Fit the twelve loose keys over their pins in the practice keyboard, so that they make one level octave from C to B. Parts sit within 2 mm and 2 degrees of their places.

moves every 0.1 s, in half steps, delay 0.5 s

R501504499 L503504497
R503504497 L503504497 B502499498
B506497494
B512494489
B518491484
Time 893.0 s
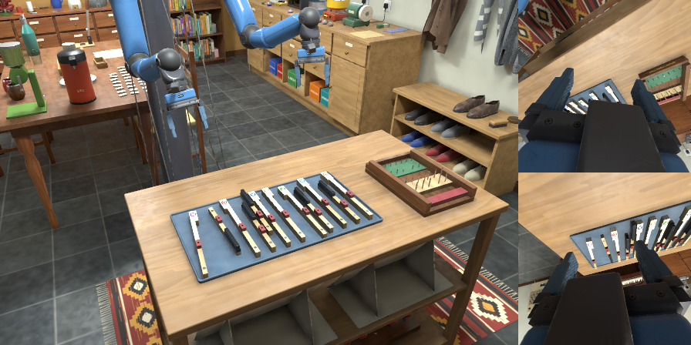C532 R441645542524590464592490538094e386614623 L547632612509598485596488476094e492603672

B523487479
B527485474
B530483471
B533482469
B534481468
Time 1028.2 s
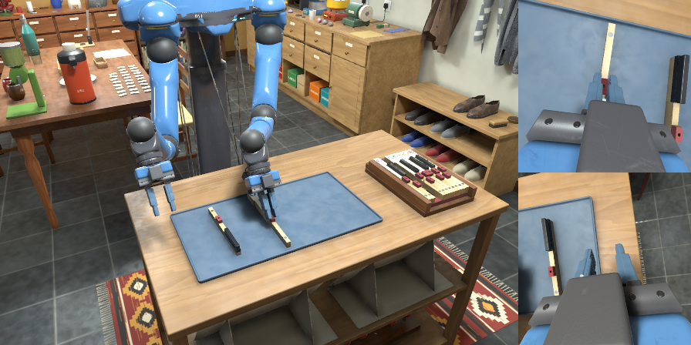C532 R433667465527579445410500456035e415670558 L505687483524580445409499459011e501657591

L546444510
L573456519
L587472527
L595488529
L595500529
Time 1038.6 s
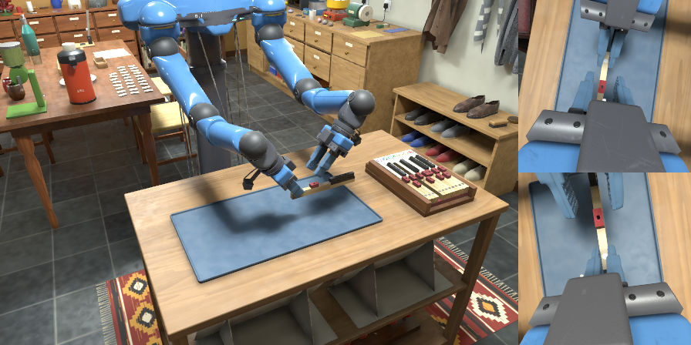C532 R525671492554580525542500409012e454635543 L535657496444579474458500591033e540630581

L504518493
hold
hold
L502504492500500500466
hold
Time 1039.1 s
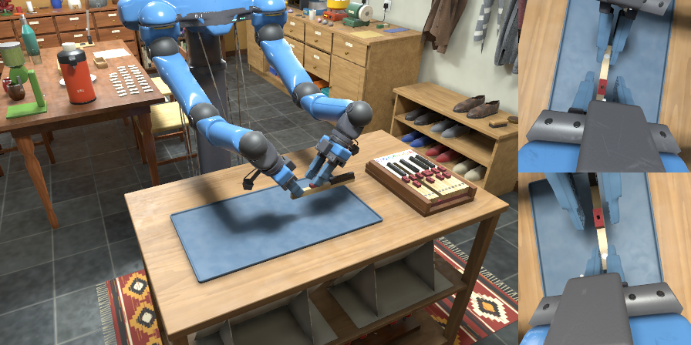C532 R525671492554581525542500409012e454635543 L534666497444579474457500590033e540634583

hold
hold
L504502493
hold
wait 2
R504504493500500500522
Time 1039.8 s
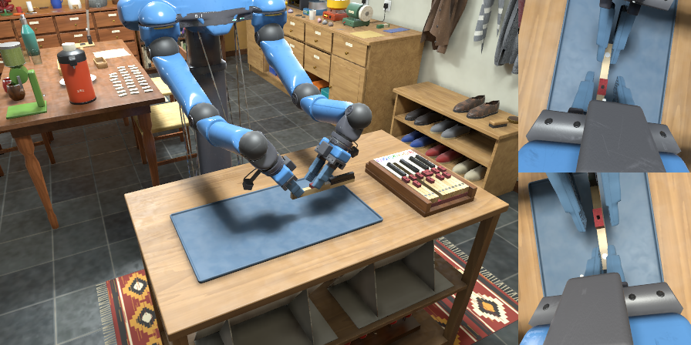C532 R525671492554580525542500409012e454635543 L534667497444579474457500590027e539635583

L504504493
hold
hold
hold
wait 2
R498494490500506500500 L509504496
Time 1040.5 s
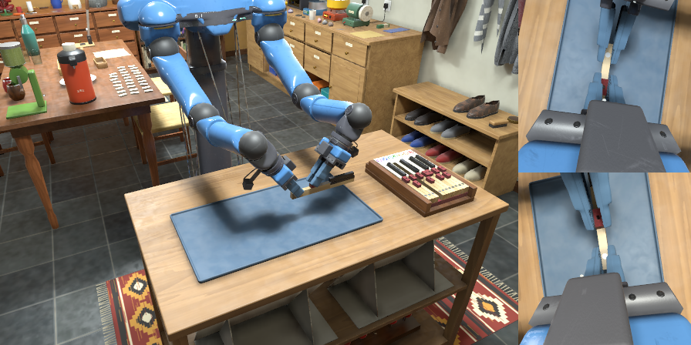C532 R525671492554580525542500409021e454636543 L534667497444579474457500590012e540635583

R488480485500514500500 L522504500
R478474482500524500500 L539504507500494500500
R471474483500532500500 L555502510500486500500
R469484491502534501500 L566502511500476500500
R472498497502532501500 L570504509502468501500
R474508498502530501500 L572504505502464501500
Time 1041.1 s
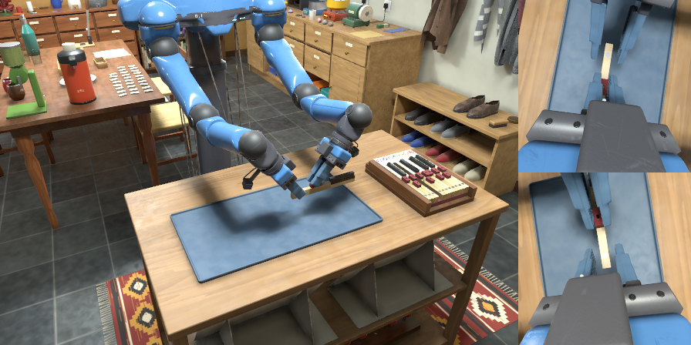C532 R524669492555580523539500408034e453638544 L535667497444579474457500590012e541635583

R474508498500530500500 L572504505500464500500
R474508498500530500500 L572504508500464500500
R473508500502530501500 L572504508500464500500
R471508499502530501500 L572504508500464500500
R471510499500528500500 L572504508500464500500
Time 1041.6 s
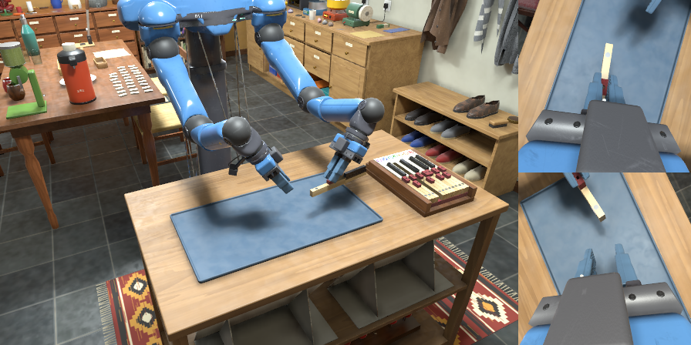C532 R515664490559581506510500401034e447651549 L552666502451579463439499579012e547642590

R473510500500528500500 L574504509500464500500
R473508500502530501500 L574504509500464500500
R471508499502530501500 L576504510500464500500
R471508499501530503500 L573504511500464500500
R470508501501530503500 L573502511500464500500
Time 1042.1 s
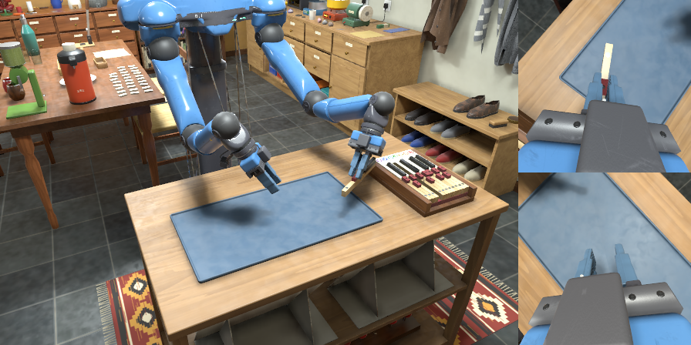C532 R507665491558581489481500402034e442661556 L571666505467579448416500554012e551648597

R470508501500530500500 L573504511501464498500
R470510501500530500500 L575504511501464498500
R470510501501530503500 L575504511500464500500
R475506501501524503500 L577506512500464500500
R484506501500516500500 L574510513500464500500
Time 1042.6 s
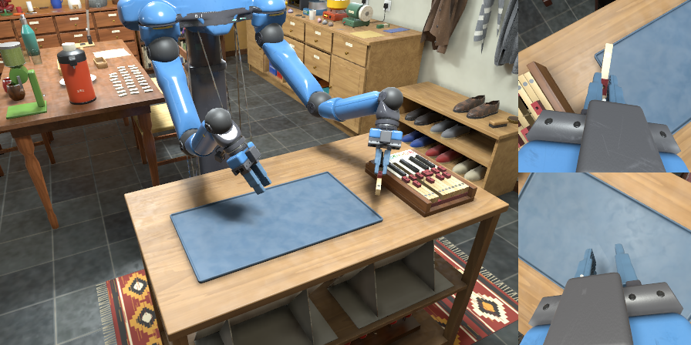C532 R498666491552581473454500411034e439668562 L591666509486579440402499522012e555650601

R492506498500510500500 L574512513501462498500
L574514513501462498500
L563514510500470500500
L545512505500480500500
L526508502500488500500
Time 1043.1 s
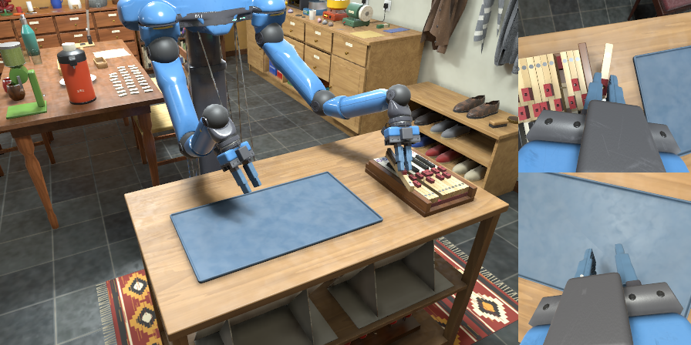C532 R490667493542582461432500426034e437672567 L611667513507579439401499487012e559649604

L512504499
hold
hold
hold
L503508495501500498500
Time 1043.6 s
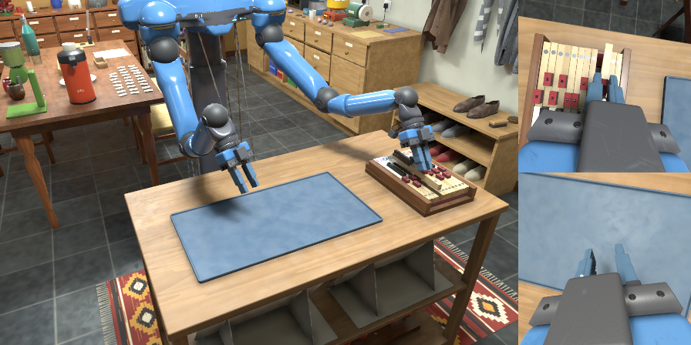C532 R490668493541582460430500428034e437672567 L627670517524579443408500461012e562646604

L504512493
L504512493
L504510493
L503510495
L505512496
L505514496
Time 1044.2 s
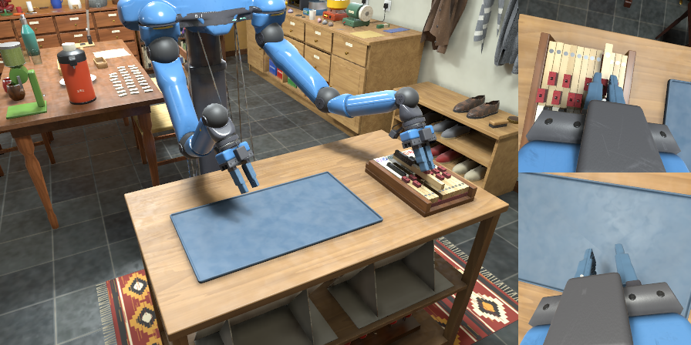C532 R490668493541582460430500428034e437672567 L627670517525579444409500460012e562647604

L505514496
L503516495
L503516495
L503514495
L504514497
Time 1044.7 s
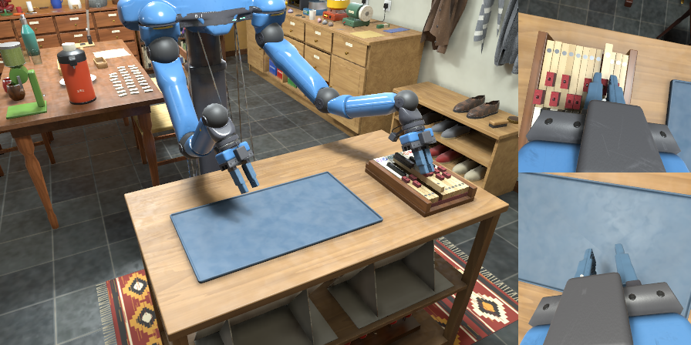C532 R490668493541582460430500428034e437672567 L628672517525579444409500460012e561647604

L504516497
L505514496
L503514495
L503514495
L505514496
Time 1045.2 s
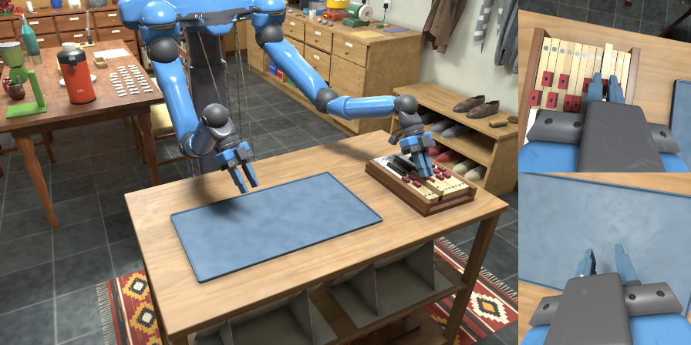C532 R490668493541582460430500428034e437672567 L628675517525579444409500460012e561648604

L505512496
L502512496
L502510496
hold
hold
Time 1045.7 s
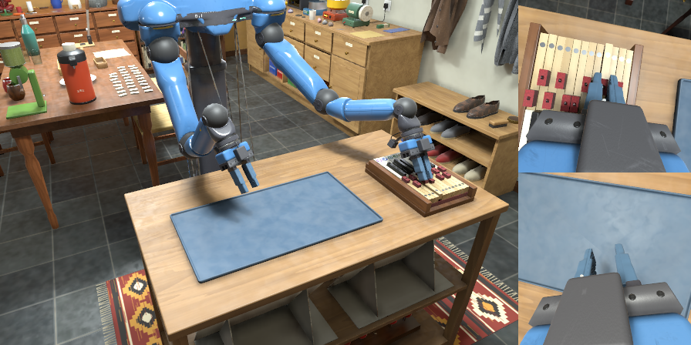C532 R490668493541582460430500428034e437672567 L628678517525579444409500460012e561649605

L505504496502500501510
L505504496502500501506
hold
hold
L503500495
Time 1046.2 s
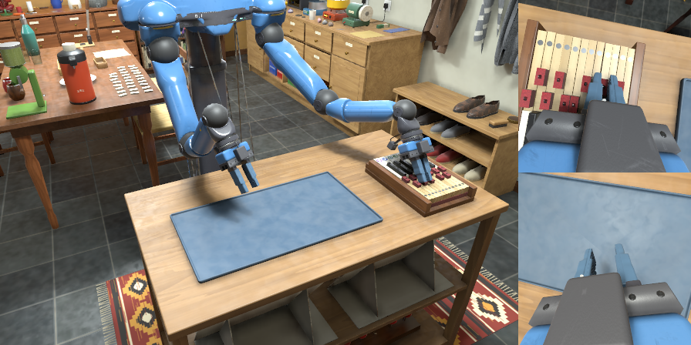C532 R490668493541582460430500428034e437672567 L628680517525579444409500460012e561649605

L503486495
L504468502
L502450521
L502444544
L500456565502500501500
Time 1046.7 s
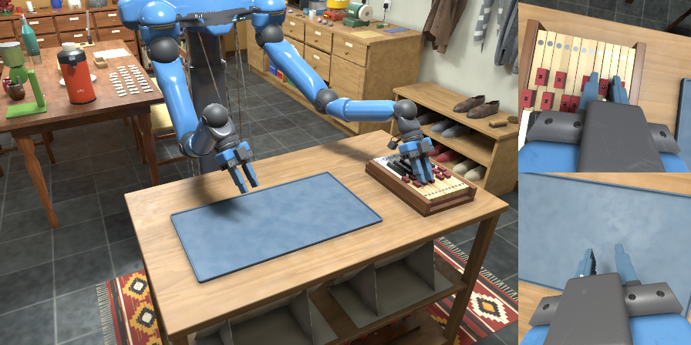C532 R490668493541582460430500428034e437672567 L628680517525579444409500460018e561648605

L500476579504500502540
L500492583504500502540
L499502585504500502540
L499506585504500502540
L501506586503500504540
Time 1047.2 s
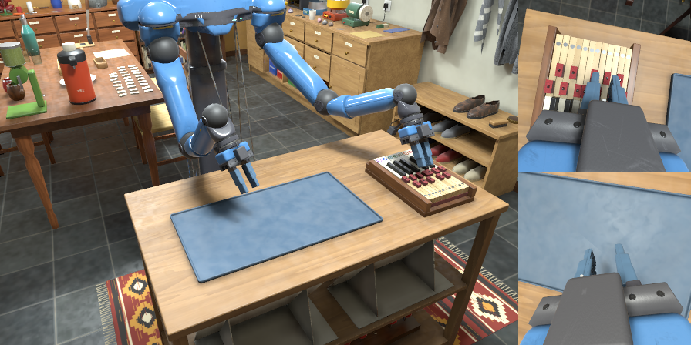C532 R490668493541582460430500428034e437672567 L627666527525579445409501459018e561652609

L500506588503500504538
L499506580504500502500
L499506560
L501506538
L501506516
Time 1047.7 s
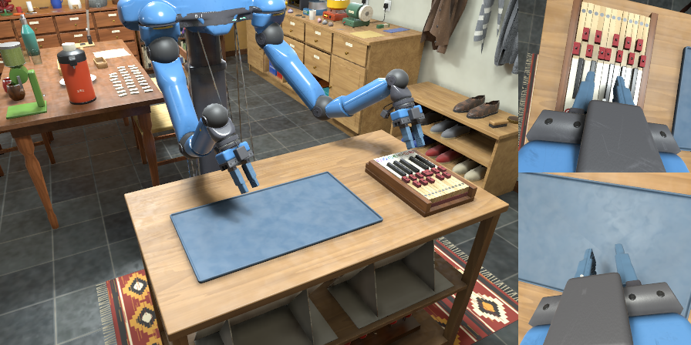C532 R490668493541582460430500428034e437672567 L627665551524581447409500459046e561662621

L501506503
L503504499502500501500
hold
hold
hold
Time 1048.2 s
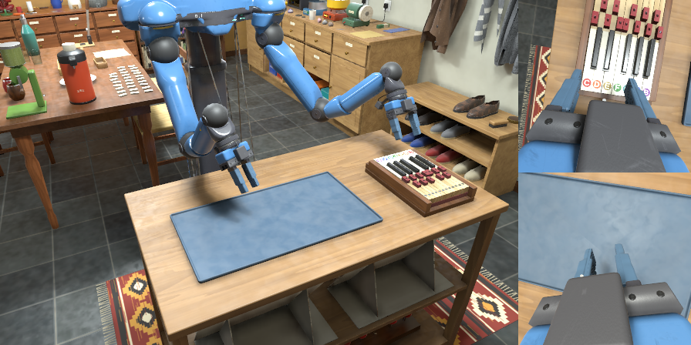C532 R490668493541582460430500428034e437672567 L626665566524582448409500459070e560667628

hold
hold
hold
hold
hold
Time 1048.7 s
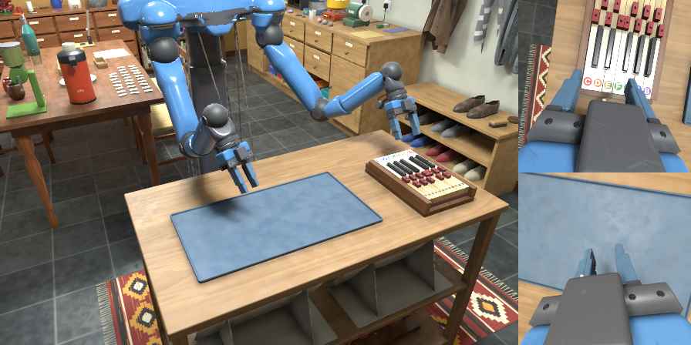C532 R490668493541582460430500428034e437672567 L627665566524582448409500459070e560667628

hold
hold
hold
hold
hold
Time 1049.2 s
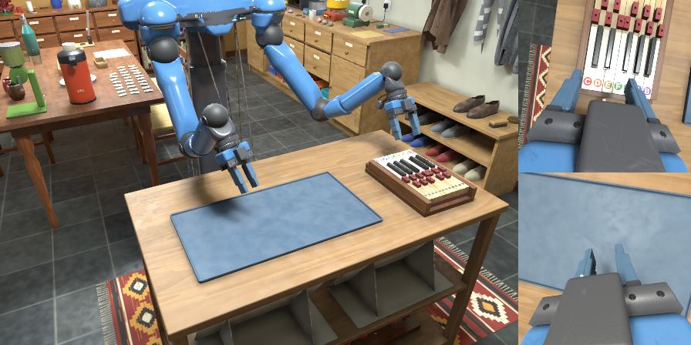C532 R490668493541582460430500428034e437672567 L627665566523582448409500459070e560667628

done
